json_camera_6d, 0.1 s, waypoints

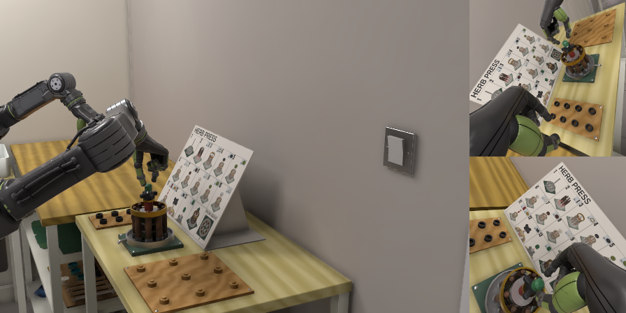R -235 63 1533, -1 97 24, 56 -20 81, 14, tips 15 27 124, 15 68 125, 6 43 73, -10 41 64, -21 39 59. L -440 -25 1734, 0 97 24, -95 -8 31, 12, tips 15 -28 124, 15 -66 126, 7 -43 74, -10 -40 66, -21 -39 60. Base. Camera 614, 0 -97 -24
{"right": {"position": [-0.235, 0.063, 1.533], "rotation": [-0.829, -0.141, 0.542, 0.560, -0.195, 0.805], "gripper": 0.014, "thumb": [0.015, 0.027, 0.124], "index": [0.015, 0.068, 0.125], "middle": [0.006, 0.043, 0.073], "ring": [-0.010, 0.041, 0.064], "little": [-0.021, 0.039, 0.059]}, "left": {"position": [-0.440, -0.025, 1.734], "rotation": [-0.324, 0.226, -0.919, -0.946, -0.079, 0.314], "gripper": 0.012, "thumb": [0.015, -0.028, 0.124], "index": [0.015, -0.066, 0.126], "middle": [0.007, -0.043, 0.074], "ring": [-0.010, -0.040, 0.066], "little": [-0.021, -0.039, 0.060]}, "base": [0.000, 0.000, 0.000]}

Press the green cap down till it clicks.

{"right": {"position": [-0.235, 0.063, 1.533], "rotation": [-0.828, -0.132, 0.544, 0.560, -0.201, 0.804], "gripper": 0.004, "thumb": [0.015, 0.035, 0.124], "index": [0.015, 0.062, 0.125], "middle": [0.006, 0.044, 0.074], "ring": [-0.010, 0.041, 0.065], "little": [-0.021, 0.039, 0.059]}, "left": {"position": [-0.439, -0.025, 1.733], "rotation": [-0.321, 0.227, -0.919, -0.947, -0.081, 0.311], "gripper": 0.012, "thumb": [0.015, -0.028, 0.124], "index": [0.015, -0.065, 0.126], "middle": [0.006, -0.043, 0.073], "ring": [-0.010, -0.040, 0.066], "little": [-0.021, -0.039, 0.060]}, "base": [0.000, 0.000, 0.000]}
